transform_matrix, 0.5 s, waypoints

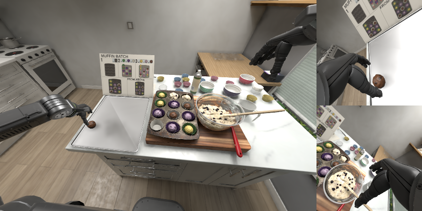R 476 -276 1292, 0 0 -100, 100 0 0, 81, tips 13 -10 103, 18 89 104, 3 90 105, -11 90 102, -24 88 86. L 452 420 997, 0 -1 -100, -92 -39 1, 72, tips 13 3 104, 20 -81 105, 5 -81 105, -8 -33 55, -18 -33 50. Base. Camera 133 10 1439, 71 7 -70, 11 -99 0
right matrix: 0.000 1.000 -0.002 0.476 1.000 0.000 0.000 -0.276 0.000 -0.002 -1.000 1.292; gripper: 0.081; thumb: 0.013 -0.010 0.103; index: 0.018 0.089 0.104; middle: 0.003 0.090 0.105; ring: -0.011 0.090 0.102; little: -0.024 0.088 0.086
left matrix: 0.386 -0.922 -0.003 0.452 -0.922 -0.386 -0.009 0.420 0.008 0.006 -1.000 0.997; gripper: 0.072; thumb: 0.013 0.003 0.104; index: 0.020 -0.081 0.105; middle: 0.005 -0.081 0.105; ring: -0.008 -0.033 0.055; little: -0.018 -0.033 0.050
base: 0.000 0.000 0.000

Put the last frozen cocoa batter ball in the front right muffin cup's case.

right matrix: 0.000 1.000 -0.003 0.477 1.000 0.000 0.000 -0.276 0.000 -0.003 -1.000 1.292
left matrix: 0.384 -0.923 0.000 0.452 -0.923 -0.384 -0.003 0.434 0.003 0.001 -1.000 0.969; thumb: 0.013 0.004 0.104; middle: 0.005 -0.082 0.105; ring: -0.009 -0.033 0.055
